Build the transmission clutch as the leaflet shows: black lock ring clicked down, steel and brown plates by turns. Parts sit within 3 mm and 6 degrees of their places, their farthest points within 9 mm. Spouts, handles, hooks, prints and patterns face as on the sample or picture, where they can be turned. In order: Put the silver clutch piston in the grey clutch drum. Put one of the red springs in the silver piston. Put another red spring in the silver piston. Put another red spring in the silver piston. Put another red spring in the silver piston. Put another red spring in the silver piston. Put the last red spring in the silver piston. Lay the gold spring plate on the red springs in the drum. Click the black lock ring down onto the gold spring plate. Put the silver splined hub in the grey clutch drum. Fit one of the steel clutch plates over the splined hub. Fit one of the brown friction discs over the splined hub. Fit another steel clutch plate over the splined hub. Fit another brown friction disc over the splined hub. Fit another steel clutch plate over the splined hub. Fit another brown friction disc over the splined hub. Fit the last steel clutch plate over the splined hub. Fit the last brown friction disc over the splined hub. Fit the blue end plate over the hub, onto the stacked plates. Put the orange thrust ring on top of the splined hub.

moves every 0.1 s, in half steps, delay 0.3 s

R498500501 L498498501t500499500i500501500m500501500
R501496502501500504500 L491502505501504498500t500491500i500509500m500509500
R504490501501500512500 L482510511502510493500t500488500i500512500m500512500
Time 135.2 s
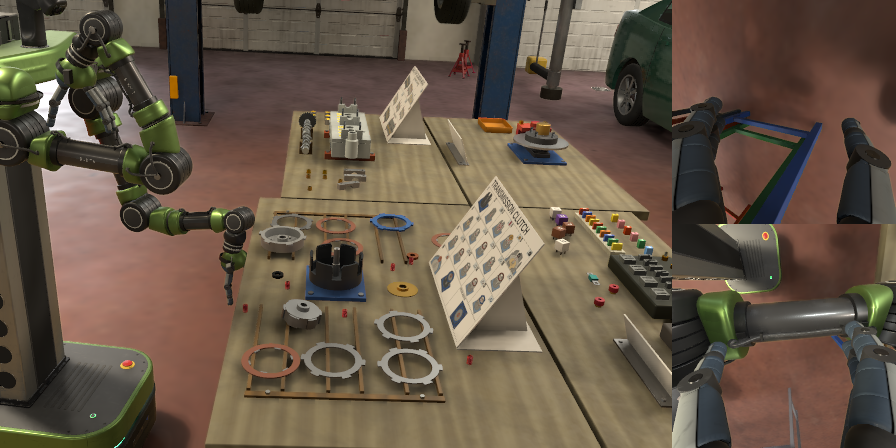C523 R358613638500600500600500490126t500425646i512574647m488574647e408635633 L449760710545588484412547506126t500575645i512426647m488426647e357713744

R509482502505498524500 L470516519504518491500t500489500i500511500m500511500
R511476503507496533500 L464518525505528488500t500489500i500511500m500511500
R514472504509496539500 L458518529509534487500t500489500i500511500m500511500
R516470506510494543500 L456518529511538487500t500489500i500511500m500511500
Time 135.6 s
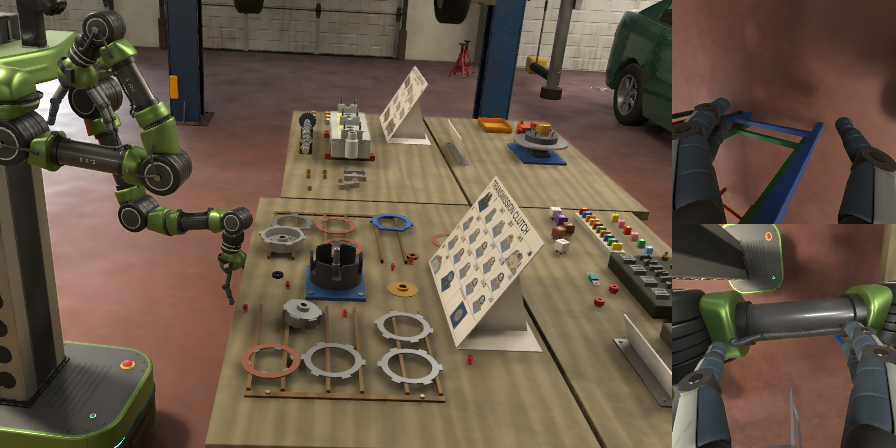C523 R358612638496600501599504490126t500425646i512574647m488574647e408636633 L447761711547587483413549509113t500566646i512436647m488436647e356713745

R516470506511494545500 L454516530513540486500t500489500i500511500m500511500
R516472506511494545500 L456514529513542488500t500489500i500511500m500511500
R518472505513496544500 L454512530514542490500t500489500i500511500m500511500
R520472505513496544500 L454510528514542492500t500489500i500512500m500512500
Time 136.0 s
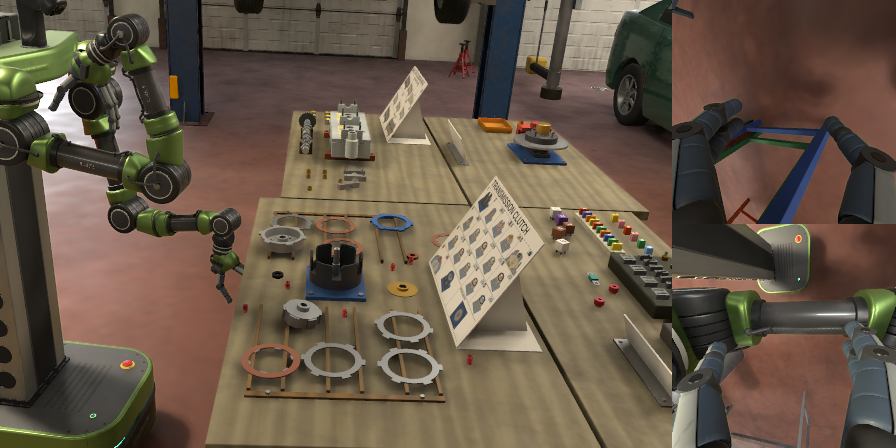C523 R360607639472596506596528494126t500425646i512574647m488574647e407642633 L441765715549584477421554528088t500553646i512448647m488448647e346716748

R523470506513496544500 L454510528515542496500t500489500i500512500m500512500
R524470505513496546500 L453510530517542495500t500488500i500512500m500512500
R527470507515498546500 L453508532518542497500t500499500i500501500m500501500
R529472506515498546500 L451508533518542499500t500491498i500507499m500507499
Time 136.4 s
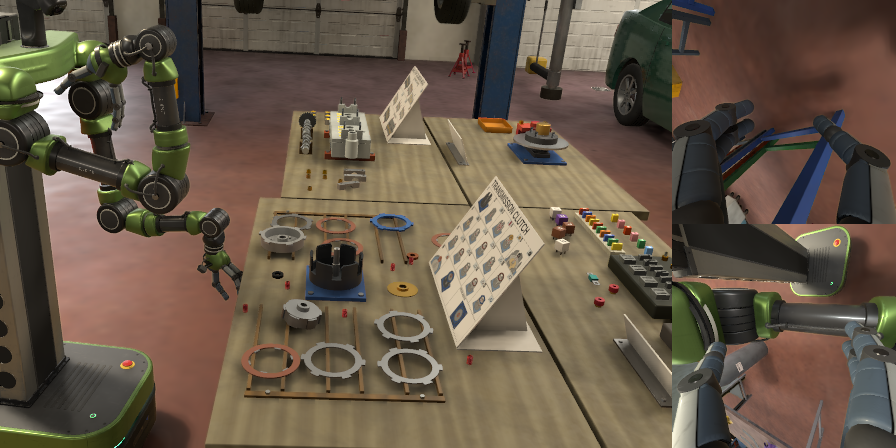C523 R364601640445582512583556501126t500425646i512574647m488574647e405650634 L432767721547584471436555554059t500539646i512463647m488463647e334718752

R531472508515500544500 L451506533519540501500t500495500i500505500m500505500
R535472507515500546500 L451506533519540501500t500490498i500508499m500508499
R540472507515500546500 L450504535521540502500t500482495i500514497m500514497
R541474507515500546500 L448502536521540502500t500496499i500504499m500504499
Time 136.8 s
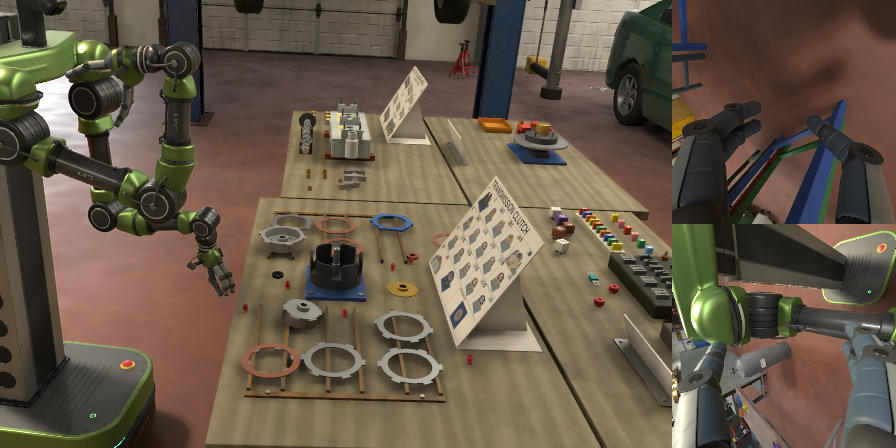C523 R368596641426566517567574507126t500425646i512574647m488574647e403656635 L425768725541586469451549572046t500532645i512469647m488469647e329719754

R543476506515502544500 L447502538522540504500t500504502i500498501m500498501
R547478505515502544500 L449502540521540507500
R552478506515504546500 L450500542523538508500t500506502
R556480507515504546500 L448500544524538510500
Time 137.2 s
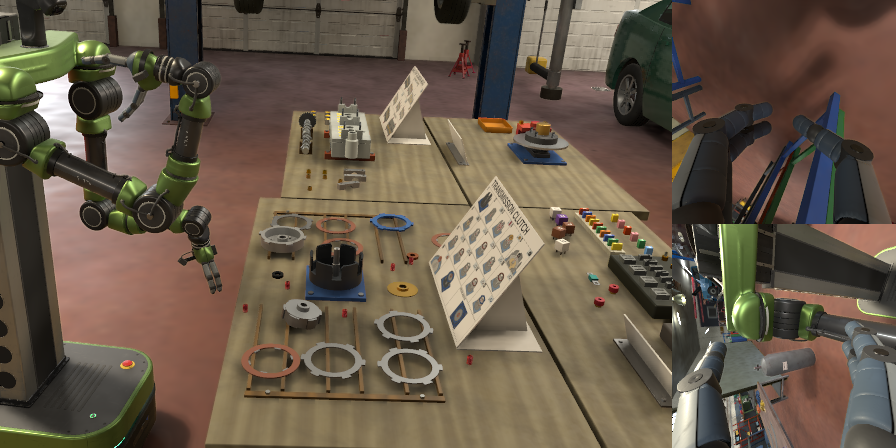C523 R375591643412542521545588514126t500425646i512574647m488574647e401662636 L416769731533590471469539587024t500520643i512479645m488479645e321719756

R558482506515506546500 L448496544524536510500
R558486506515506546500 L447496547524536512500
R562488505515506546500 L449494546524536512500
R564492506513506544500 L447492548525536514500
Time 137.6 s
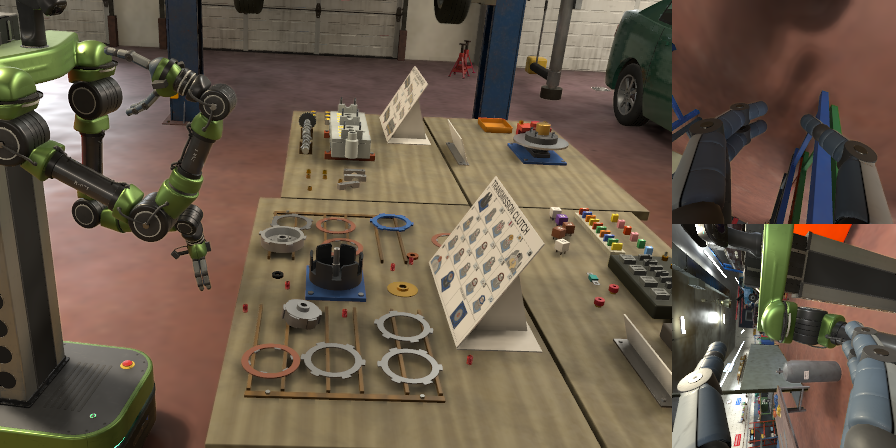C523 R384587644404514526520596522126t500425646i512574647m488574647e398669637 L407770739522595477489526596037t500527646i512474647m488474647e314718758

R569494507513508544500 L449490548523534514500
R571498507513510544500 L451488547523532516500
R573502508511510545500 L456488544521528515500
R575508508511512545500 L465488537518522512500
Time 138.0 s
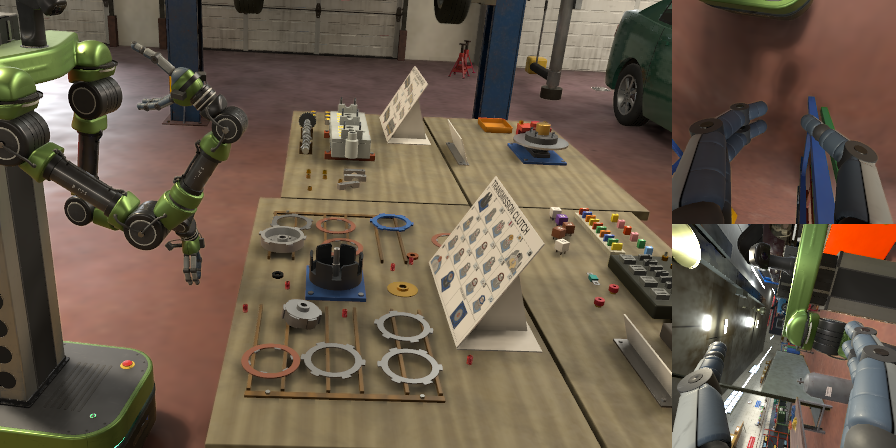C523 R397584645406483530492595530126t500425646i512574647m488574647e393677638 L397769748509599488511510599037t500528646i512474647m488474647e306717760

R577512507511512545500 L476492526513516509500
R577516507509512545500 L487496514507508504500
R579520508509512545500 L495498504
R582524510507512546500
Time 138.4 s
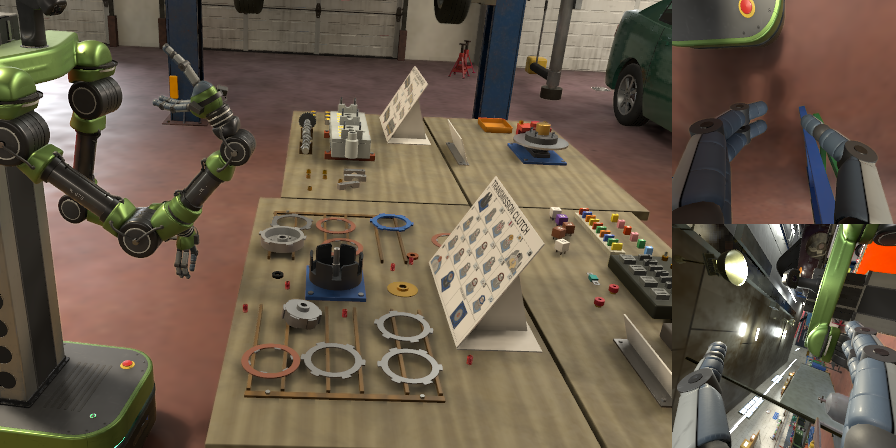C523 R409584646415460533472589537126t500425646i512574647m488574647e390681639 L391767755501600498524502597037t500528646i512474647m488474647e303716761

R582530510507514546500
R580534510505514546500
R580540510505514546500
R580546510503514545500
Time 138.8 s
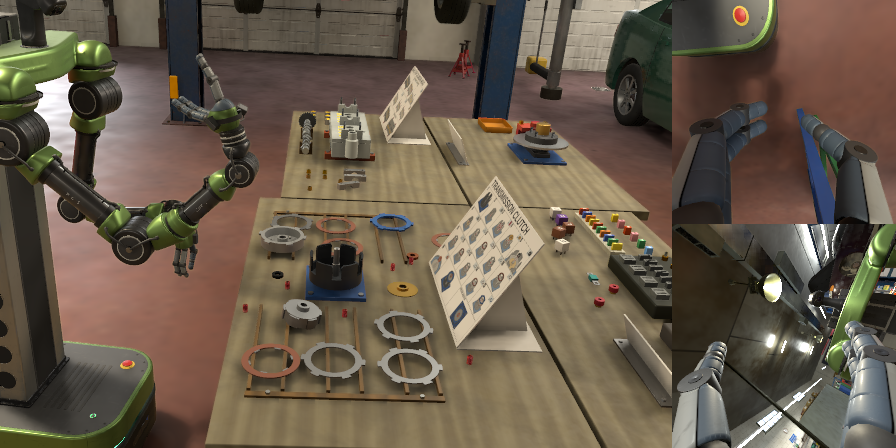C523 R423587648431437536453577544126t500425646i512574647m488574647e385687640 L390767756500600500526500596037t500528646i512474647m488474647e302715761

R580552510501516546500
R578556511501516546500
R560546508500512537500
R535528505
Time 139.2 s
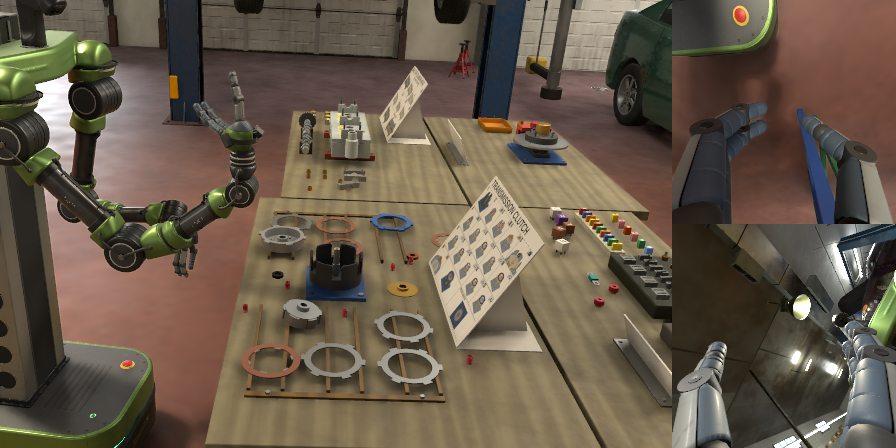C523 R438594649454420539438560550126t500425646i512574647m488574647e380693641 L390767756500600500526500596037t500528646i512474647m488474647e302715761

hold
R501502502499502502500
hold
hold
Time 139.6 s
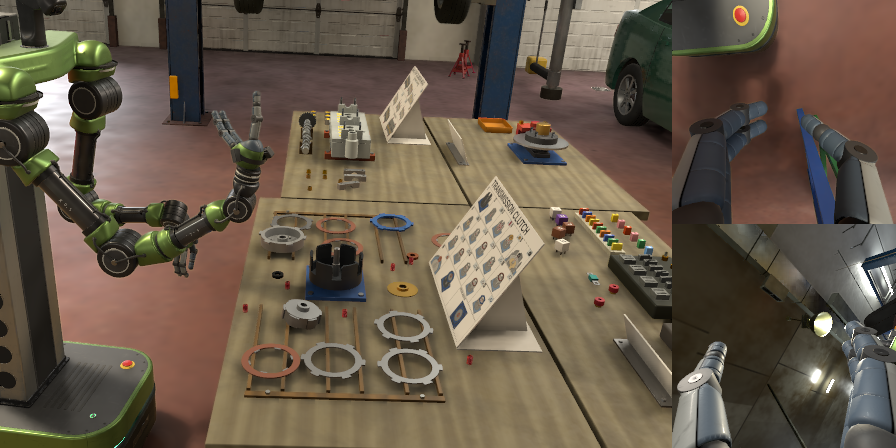C523 R449601651473413541431547554126t500425646i512574647m488574647e375697641 L390767756500600500526500596037t500528646i512474647m488474647e302715761

R498496499
R498494499 L498494501
R498486499e502488499 L498488501e502490499
R498478501e502478499 L498480501e502480499
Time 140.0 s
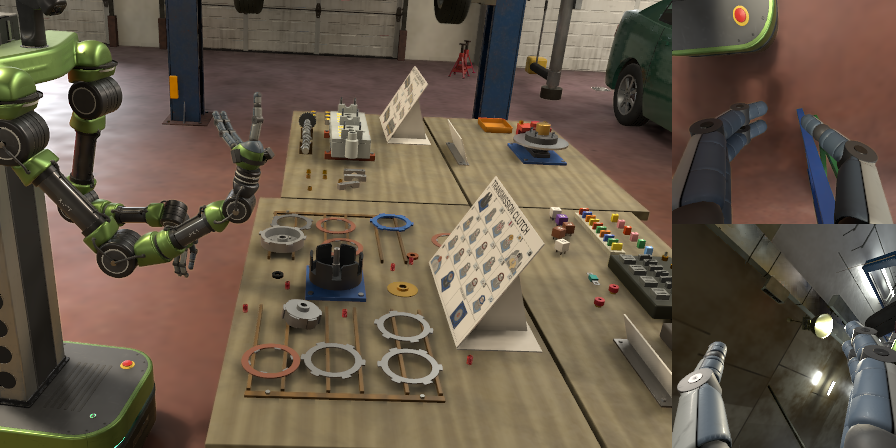C523 R449602651474413542431547554126t500425646i512574647m488574647e374698641 L390767756500600500526500596037t500528646i512474647m488474647e302715761

R496470501e500468500 L498472501e502470499
R496464501e500462500 L498464501e502462499
R496456501e500454500 L500454500e502456499
R498446499e502448499 L500446500e502450499
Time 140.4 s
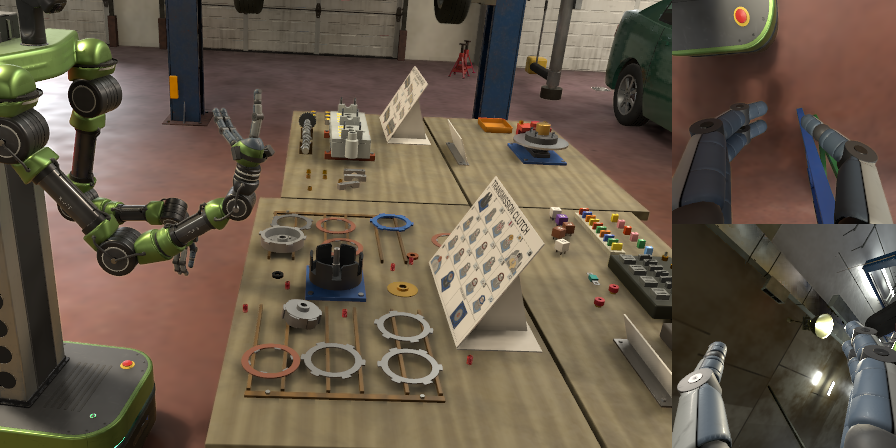C523 R449599651474413542431547554126t500425646i512574647m488574647e375696641 L390764756500600500526500596037t500528646i512474647m488474647e302714761

R498438499e504444501 L500440500e502448499
R498434499e506442500 L498436501e502448499
R498440501e504444501 L498440501e502448499
R498442501e502446501 L498442501e502448499
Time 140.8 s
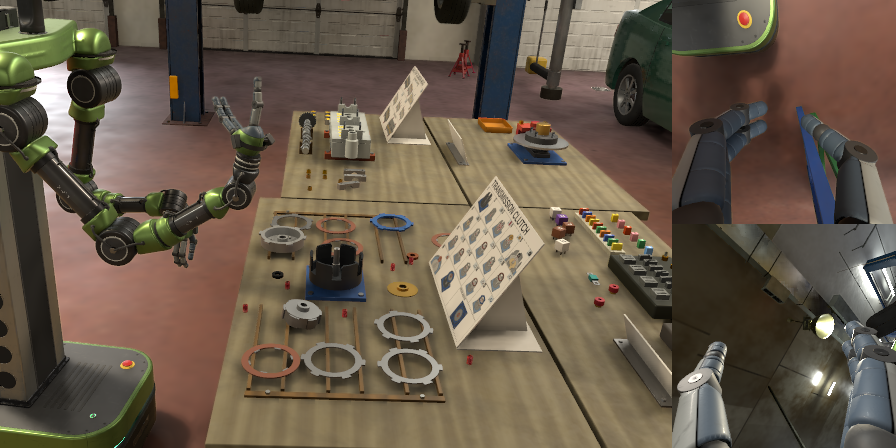C523 R449591651474413542431547554126t500425646i512574647m488574647e375689641 L390756756500600500526500596037t500528646i512474647m488474647e302707761

R498446501e502446499 L498446501e502448499
R496446501e500446500 L498446501e502448499
R496446501e500446500 L498446499e502448499
R496446501e502446499 L498446499e502448499
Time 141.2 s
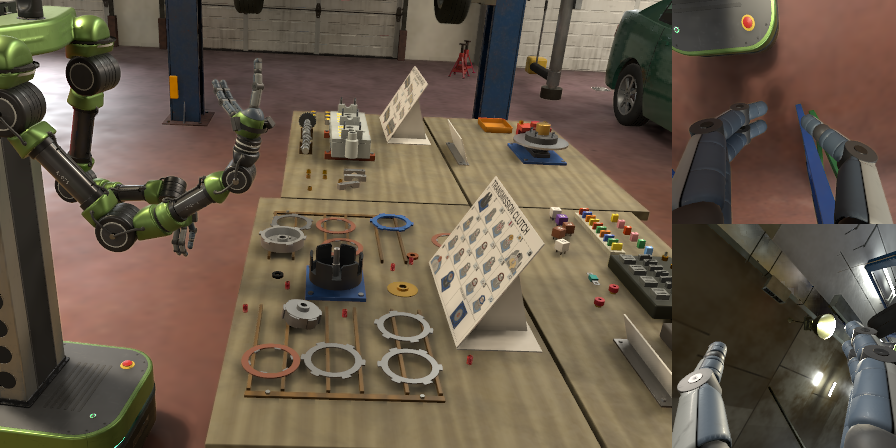C523 R449581651474413542431547554126t500425646i512574647m488574647e375679641 L390746756500600500526500596037t500528646i512474647m488474647e302698761

R498448499e502446499 L498448501e502448499
R498446499e502446499 L500446500e502448499
R498448499e502446499 L500448500e502448499
R496448501e500446500 L500448500e502448499
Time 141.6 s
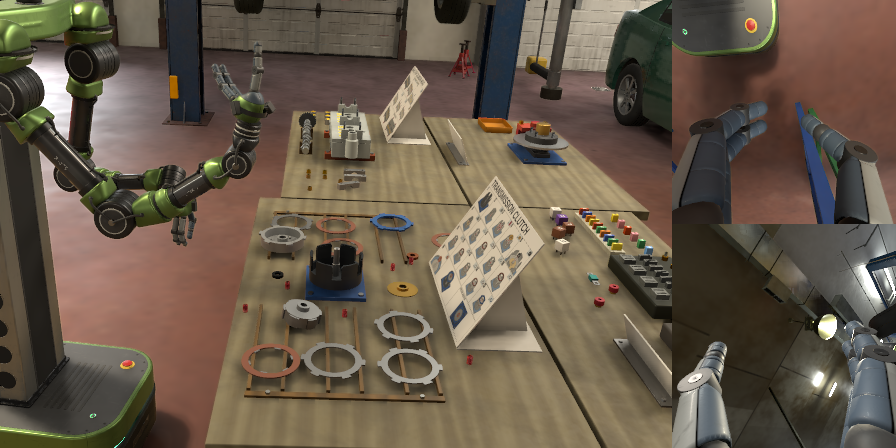C523 R449572651474413542431547554126t500425646i512574647m488574647e375670641 L390737756500600500526500596037t500528646i512474647m488474647e302689761

R496446501e502446499 L498448501e502448499
R496446501e502446499 L498446501e502448499
R498446501e502446499 L498448501e502448499
R498444499e502446499 L498446501e502448499
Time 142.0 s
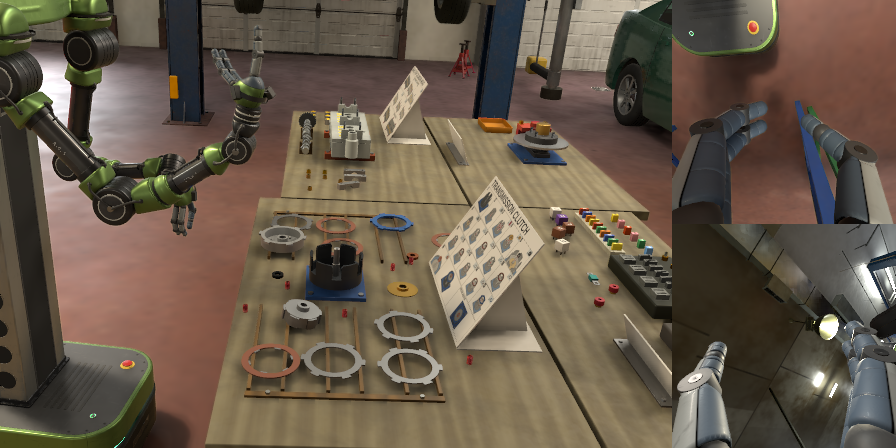C523 R449563651474413542431547554126t500425646i512574647m488574647e375661641 L390728756500600500526500596037t500528646i512474647m488474647e302680761

R498446499e502446499 L498446499e502448499
R496448499e502446499 L498446499e502448499
R496446501e502446499 L498446501e502448499
R496446501e502446499 L498448501e502448499
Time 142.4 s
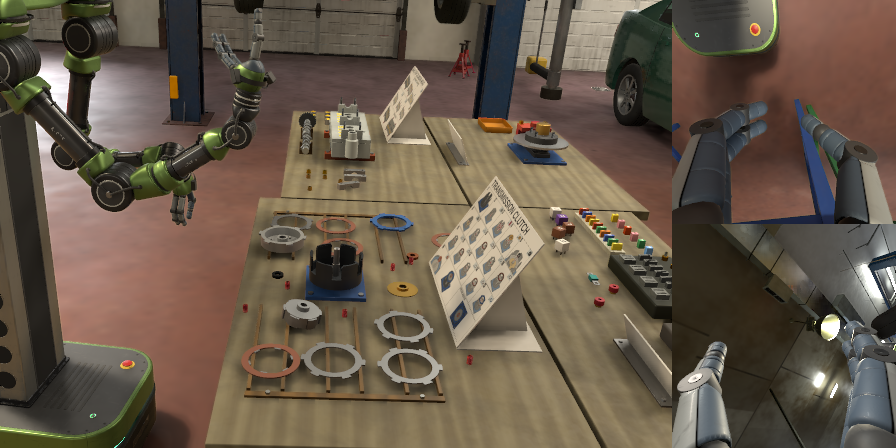C523 R449554651474413542431547554126t500425646i512574647m488574647e375652641 L390719756500600500526500596037t500528646i512474647m488474647e302671761

R498448501e502446499 L498450501e502448499
R498448501e502446499 L498448501e502448499
R498446501e502446499 L498446501e502448499
R496446499e502446499 L498446501e502448499
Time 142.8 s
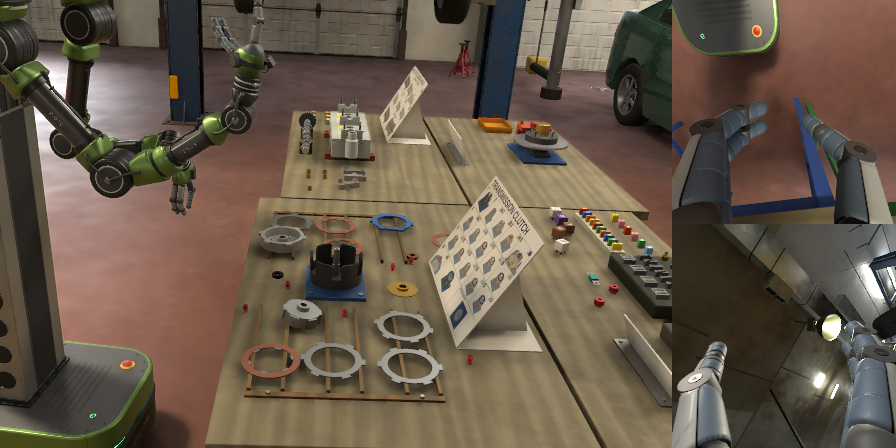C523 R449545651474413542431547554126t500425646i512574647m488574647e375643641 L390710756500600500526500596037t500528646i512474647m488474647e302661761

R496446499e502446499 L498448501e502448499
R496446499e502446499 L498446499e504448499
R498446501e502446499 L498446499e504448499
R498446501e502446501 L500446500e504448499
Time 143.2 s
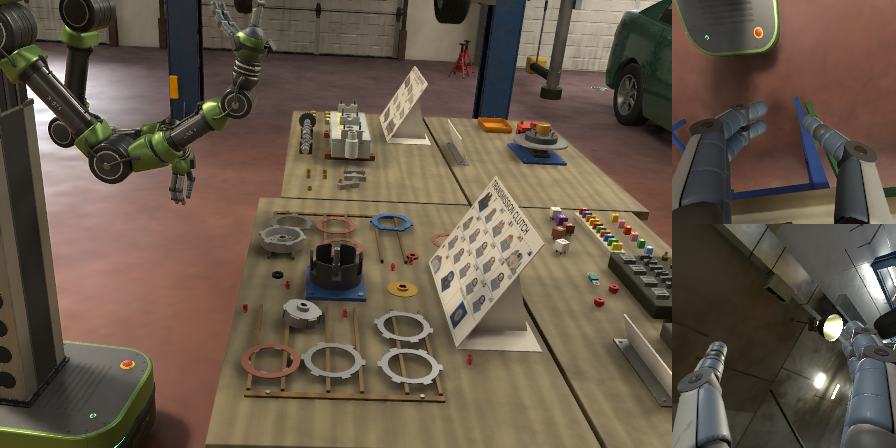C523 R449536651474413542431547554126t500425646i512574647m488574647e375634641 L390701756500600500526500596037t500528646i512474647m488474647e302652761

R498446501e502446499 L500446500e504448499
R496448501e500446500 L498448501e502448499
R496446499e502446499 L498446501e502448499
R496446499e502446499 L498446501e502448499
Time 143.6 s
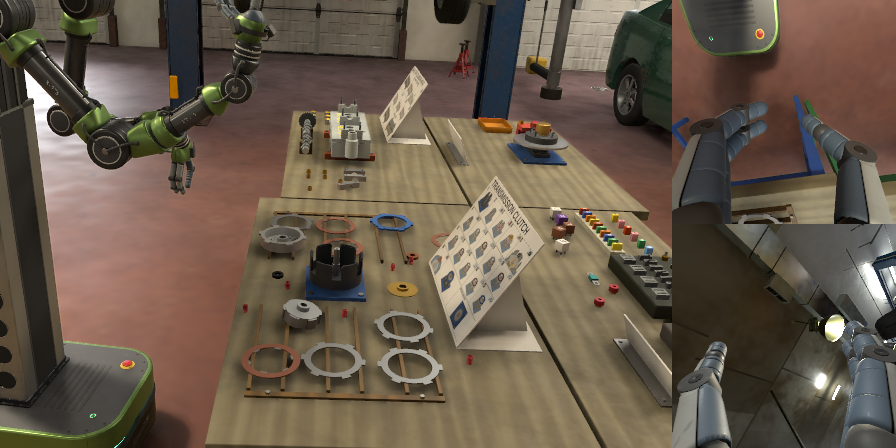C523 R449527651474413542431547554126t500425646i512574647m488574647e375625641 L390692756500600500526500596037t500528646i512474647m488474647e302643761

R496446499e502446499 L498448501e502448499
R496450501e500448500 L498452499e502448499
R498458501e498450501 L498458499e502448499
R498466501e498458501 L498466501e502456499
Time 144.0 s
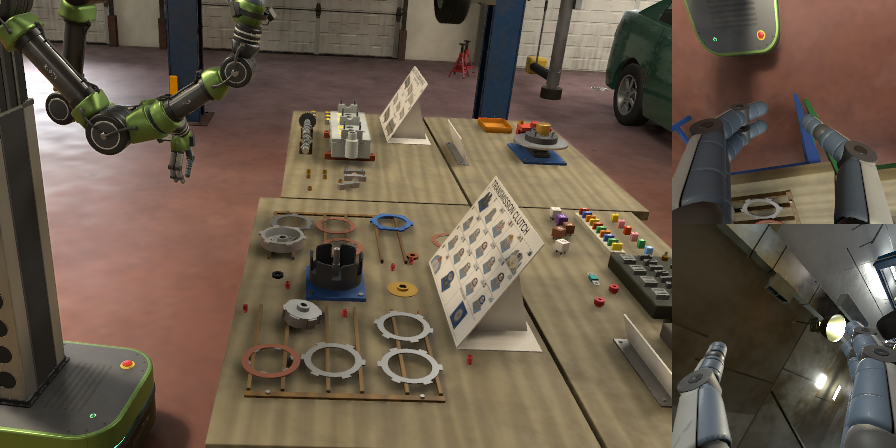C523 R449516651474413542431547554126t500425646i512574647m488574647e375614641 L390682756500600500526500596037t500528646i512474647m488474647e302632761

R498474501e500468500 L498474501e502470499
Re502482499 L498484501e502484499
R496490499
hold
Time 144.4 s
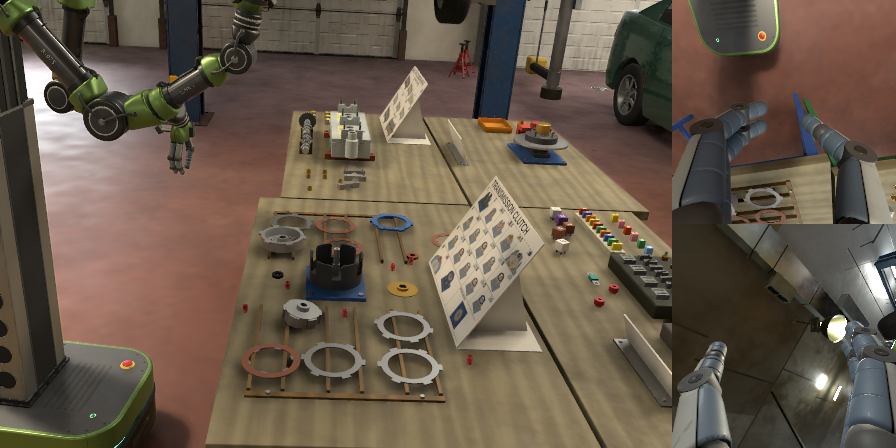C523 R449510651474413542431547554126t500425646i512574647m488574647e374606641 L390675756500600500526500596037t500528646i512474647m488474647e302624761

hold
hold
hold
hold
R498498501
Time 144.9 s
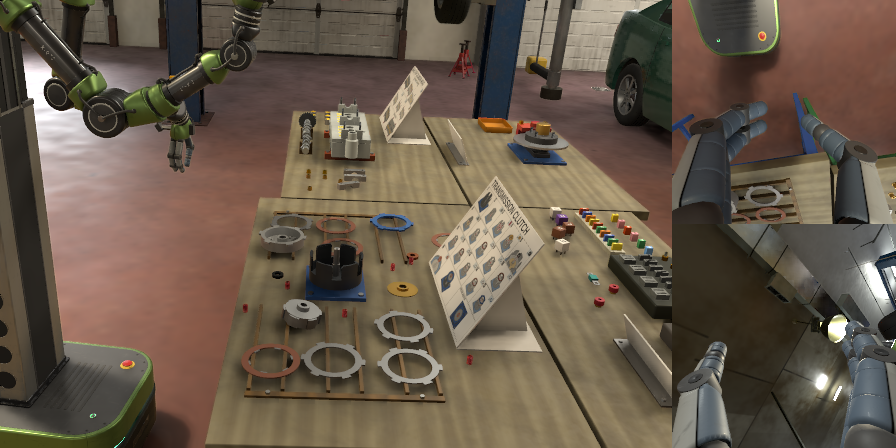C523 R449509651474413542431547554126t500425646i512574647m488574647e374606641 L390675756500600500526500596037t500528646i512474647m488474647e302623761

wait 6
R520520505500504515500t500503500i500497500m500497500
R544544508500510529500t500512500i500489500m500489500
R562568511497514540500i500488500m500488500
R566578512496514543500t500511499i500489499m500489499
R564584513492514546500t500510499i500490499m500490499
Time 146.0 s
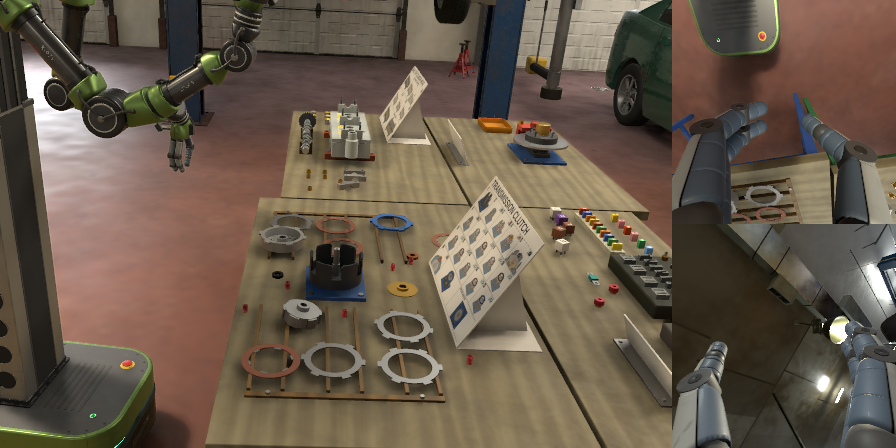C523 R451511651478412543429544555126t500427646i512572647m488572647e374606641 L390675756500600500526500596037t500528646i512474647m488474647e302623761

R560590514492514546500t500511500i500489500m500489500
R554592516490514546500t500512500i500488500m500488500
R549596517490512545500t500513499i500487499m500487499
R542600517488512545500t500512495i500488495m500488495
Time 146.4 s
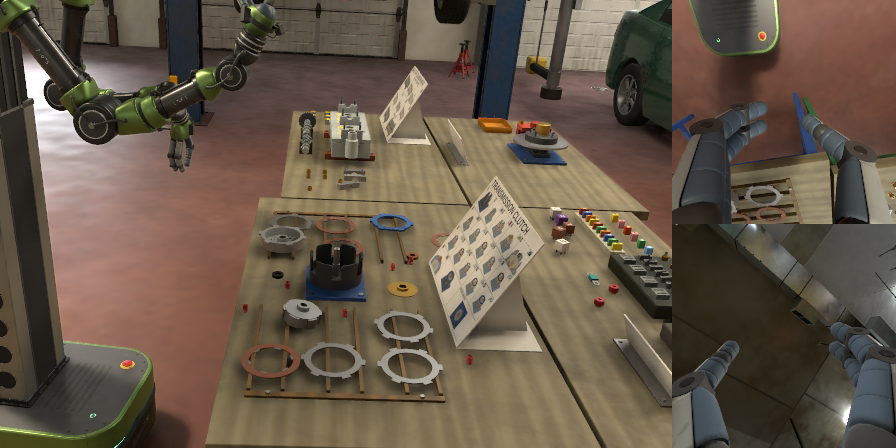C523 R463525653505411546425527560098t500442645i512557646m488557646e368610642 L390675756500600500526500596037t500528646i512474647m488474647e302623761

R538606518486512546500t500512489i500488489m500488489
R532608518486512544500t500508495i500496499m500496499
R528608517484510544500t500511498i500492499m500492499
R519612515484508544500t500503496i500498496m500498496
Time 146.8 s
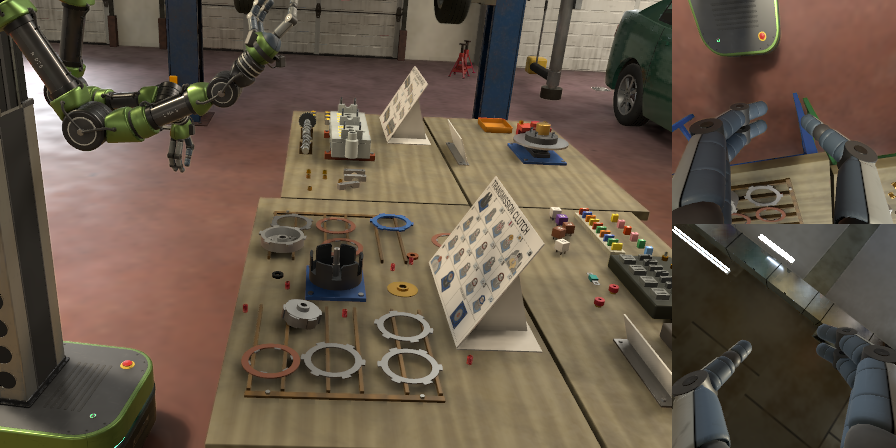C523 R473542656531419550425511565068t500457643i512542644m488542644e361615643 L390675756500600500526500596037t500528646i512474647m488474647e302623761

R513614515482508545500t500508497i500492496m500492496
R505616517482506545500t500514494i500489495m500489495
R499614517481506543500t500498499i500503500m500503500
R492618517481504543500t500502498i500499499m500499499
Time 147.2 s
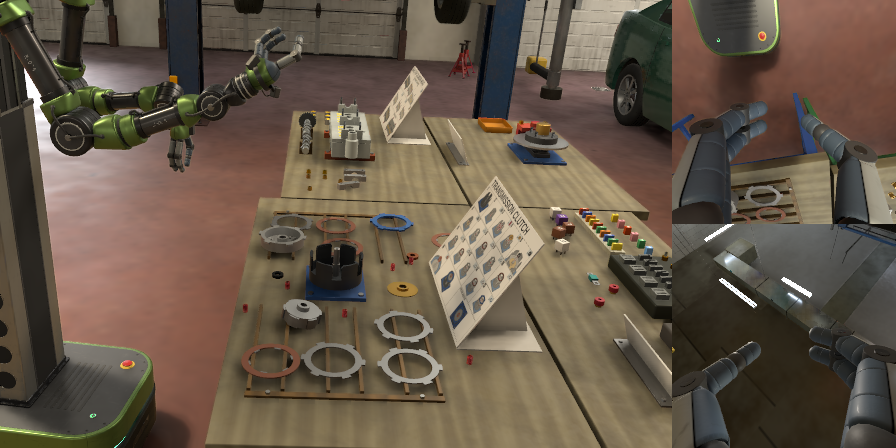C523 R478562659554435554427497569050t500466637i512534639m488534639e353619644 L390675756500600500526500596037t500528646i512474647m488474647e302623761

R484618517479502543500t500494496i500502494m500502494
R476616517479502543500t500494499i500503497m500503497
R470614517477500542500
R463612515475500543500
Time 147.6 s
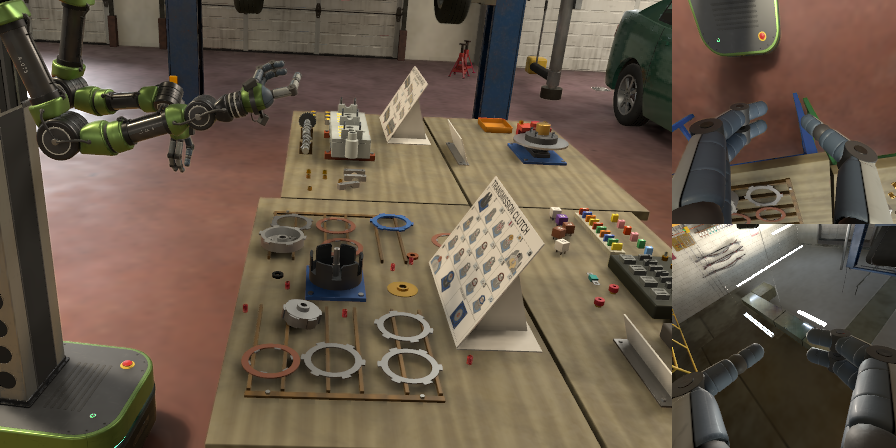C523 R479583662570458558432487572043t500471634i512531637m488531637e345622644 L390675756500600500526500596037t500528646i512474647m488474647e302623761

R458610512474498541500
R452606508472500539500
R449602504471500537500
R445598497469500536500
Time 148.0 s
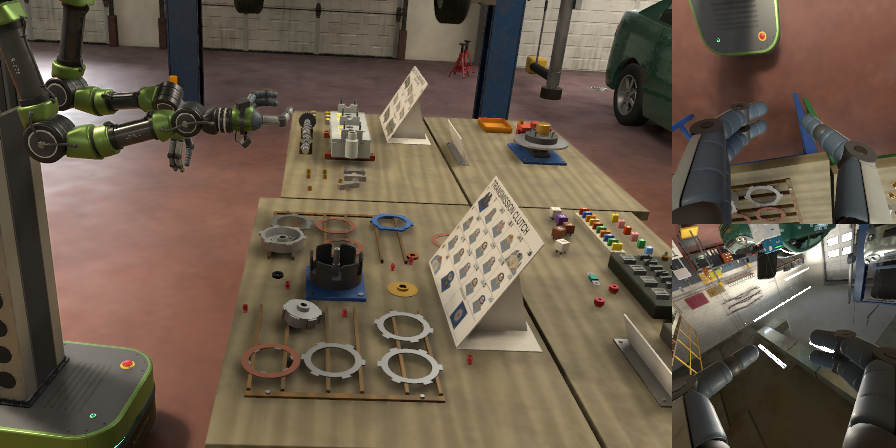C523 R474603665577485562437480575052t500465633i512534634m488534634e336624644 L390675756500600500526500596037t500528646i512474647m488474647e302623761

R442594494469500536500
R440590486466500535500
R437586483466500535500
R433580478466500535500
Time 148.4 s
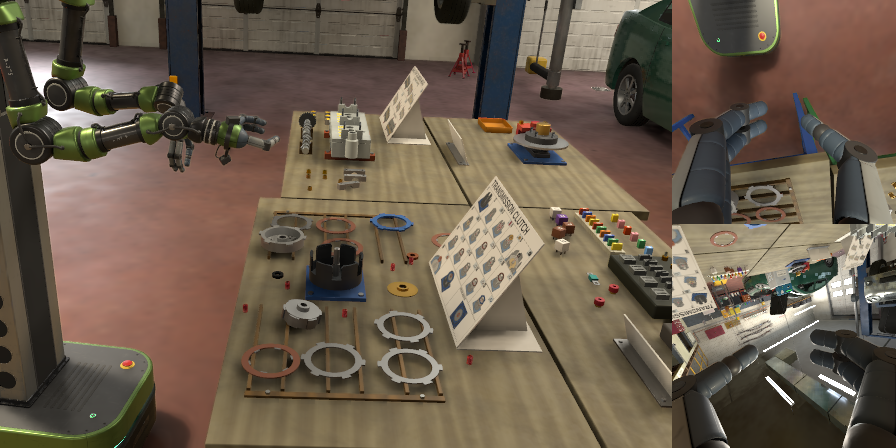C523 R466622665577514562441480578052t500465633i512534634m488534634e328626645 L390675756500600500526500596037t500528646i512474647m488474647e302623761

R430576474466500535500
R424574468466502535500
R421570464466502535500
R418564459466502535500
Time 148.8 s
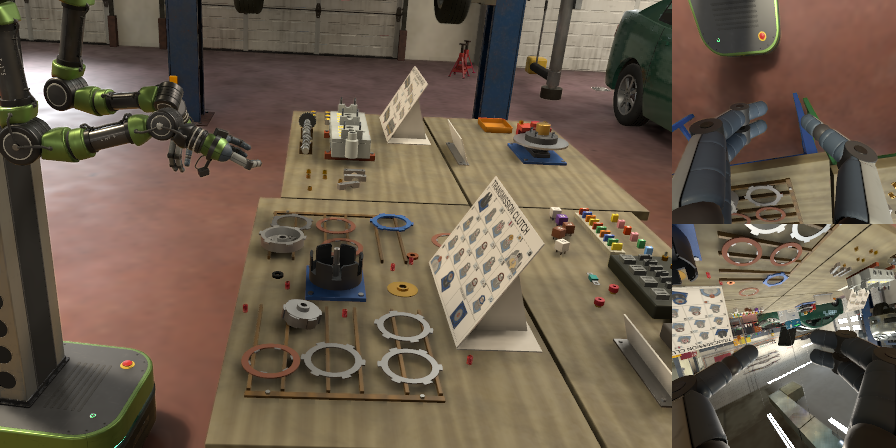C523 R455638662572541556445484582052t500465633i512534634m488534634e321627645 L390675756500600500526500596037t500528646i512474647m488474647e302623761

R417558457466502535500
R414552454466502535500
R410548453468504534500
R405540452468504534500
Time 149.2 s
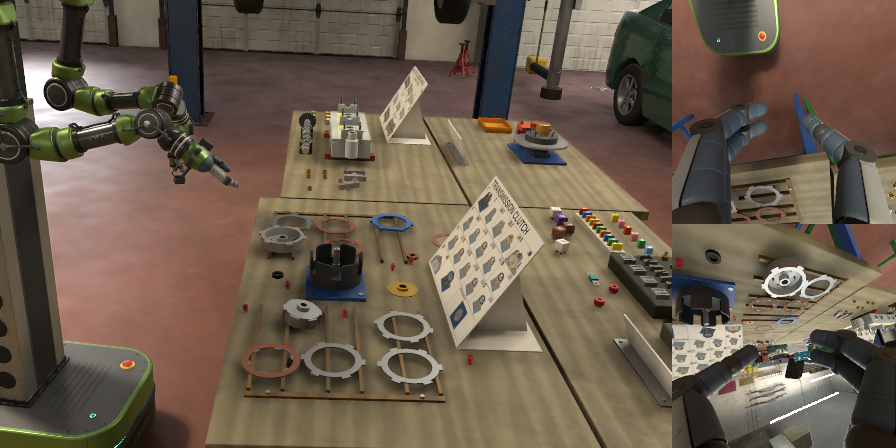C523 R441650656561565545448490585052t500465633i512534634m488534634e314627645 L390675756500600500526500596037t500528646i512474647m488474647e302623761

R401536452469504536500
R394530449469506538500
R388524449472506539500
R384518452472506541500
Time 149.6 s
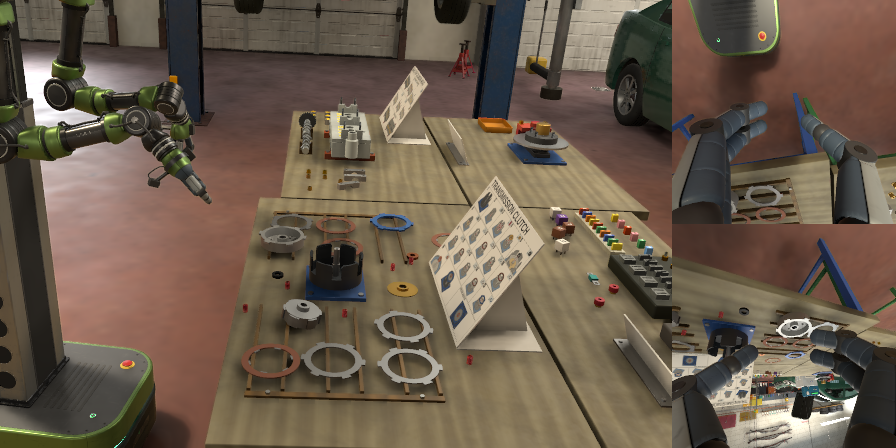C523 R425659647547583529452496587052t500465633i512534634m488534634e307626644 L390675756500600500526500596037t500528646i512474647m488474647e302623761

R381514455474506541500
R380508460479506542500
R384504465482506540500
R399498473487506535500
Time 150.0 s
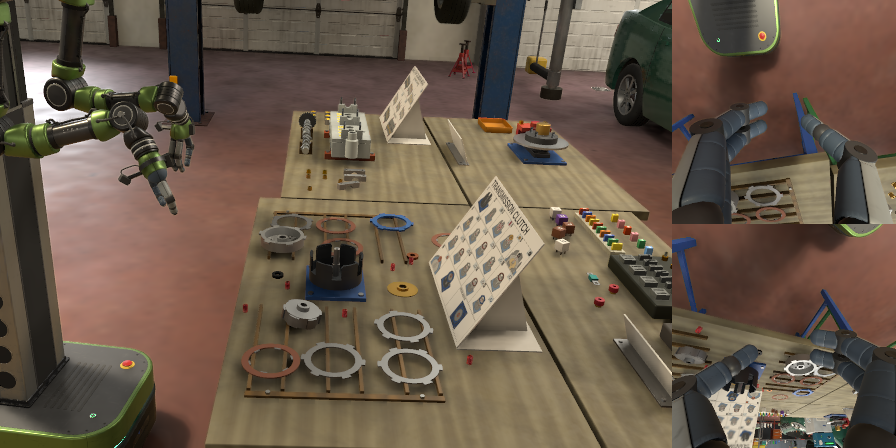C523 R406664638527595513455501589052t500465633i512534634m488534634e299625644 L390675756500600500526500596037t500528646i512474647m488474647e302623761

R420496483489504528500
R450496492
hold
hold
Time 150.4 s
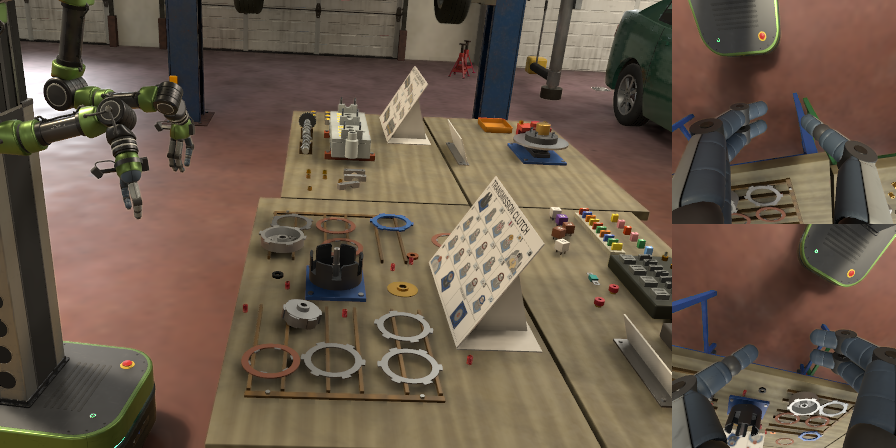C523 R386664632505600502458500591052t500465633i512534634m488534634e292624644 L390675756500600500526500596037t500528646i512474647m488474647e302623761

hold
R500500500
hold
B501499500
B506495501
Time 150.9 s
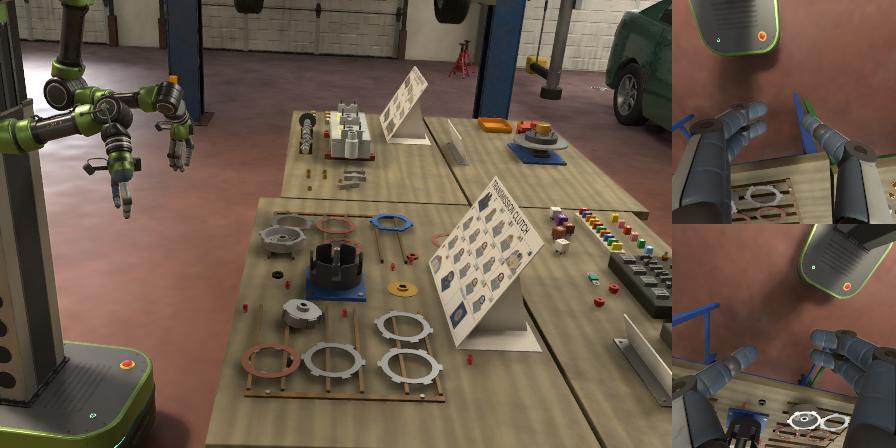C523 R382664631500600500458500591052t500465633i512534634m488534634e290623644 L390675756500600500526500596037t500528646i512474647m488474647e302623761

B513490503
B520484504
B526479505
B531474506
B536470507
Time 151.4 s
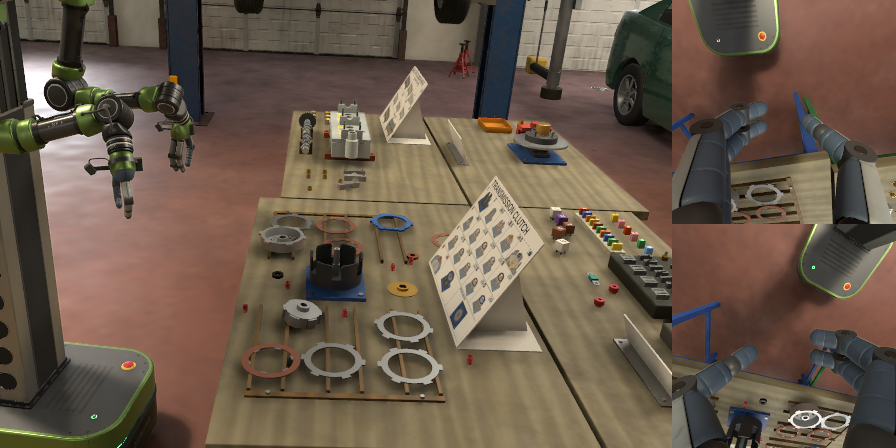C523 R384664630501600500458500591052t500465633i512534634m488534634e292623641 L391674754500600500526500597037t500528646i512474647m488474647e304623759

B541466507
B546463508
B549460509
B551458510
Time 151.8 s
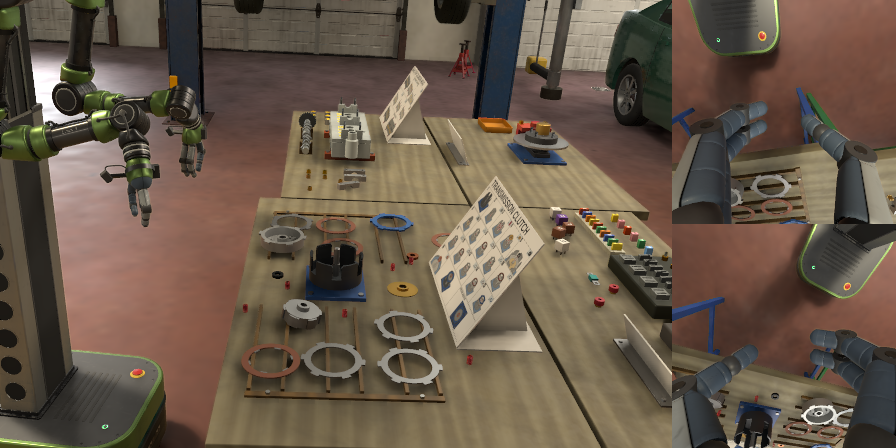C523 R398664619500600500456500590052t500465633i512534634m488534634e306623629 L403674743500600500524500597037t500528646i512474647m488474647e315623747

B553457510
B554456510
B554456510
B553457510
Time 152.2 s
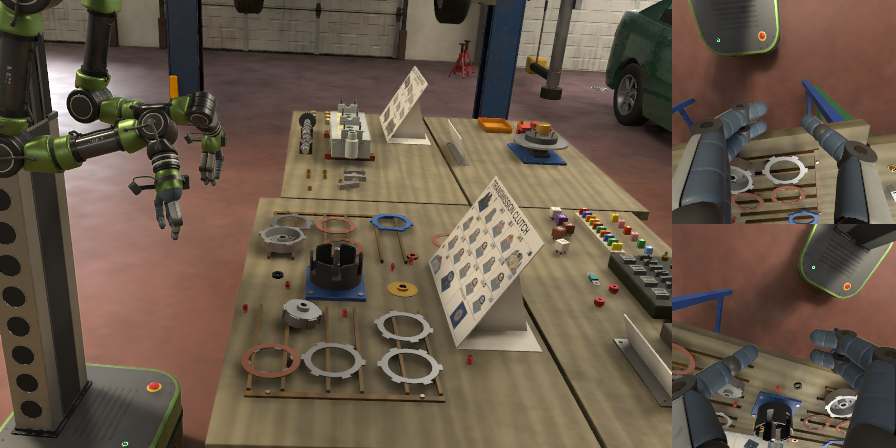C523 R420664602500600500454500589052t500465633i512534634m488534634e327623610 L421674727500600500522500598037t500528646i512474647m488474647e333623728

B552458510
B549460509
B546462509
B542465508
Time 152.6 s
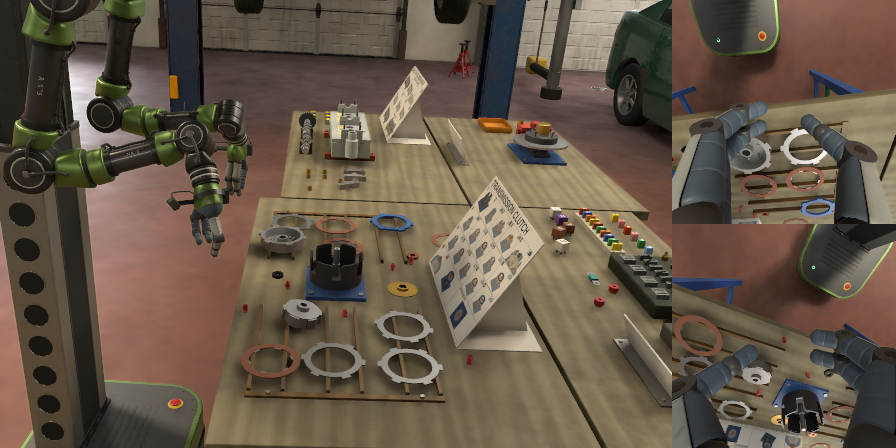C523 R445664584500600500451500587052t500465633i512534634m488534634e352623590 L442674709500600500519500598037t500528646i512474647m488474647e354623708

B538469507
B533474506
B527478505
B521483504
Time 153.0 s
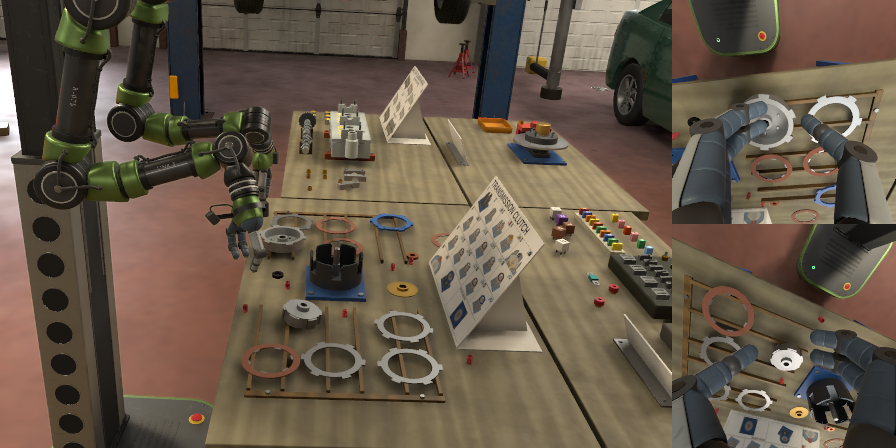C523 R467664570500600501449500586052t500465633i512534634m488534634e374623572 L461675694500600500516500599037t500528646i512474647m488474647e373623690

B514488503
B508493502
hold
hold
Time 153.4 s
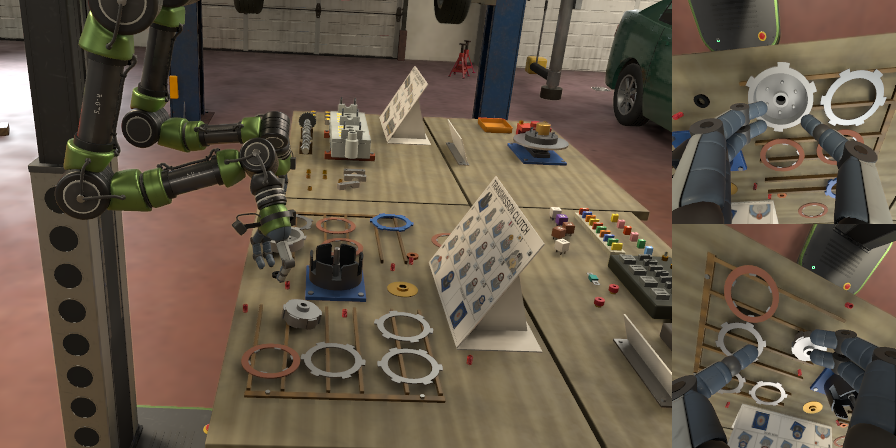C523 R481664561500600501447500585052t500465633i512534634m488534634e388623561 L473675685500600500514500599037t500528646i512474647m488474647e386623679

hold
hold
hold
hold
